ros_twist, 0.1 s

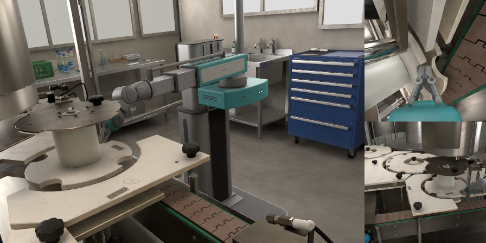R 193 -825 -9, 23 -73 -65, -18 62 -76, 0. Camera 1140 -1210 371, -75 59 -32, 64 77 -8

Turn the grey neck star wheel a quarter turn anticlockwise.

twist: {linear: {x: 0.000, y: 0.000, z: 0.000}, angular: {x: 0.00, y: 0.00, z: 0.00}}
gripper: {position: 0.000}
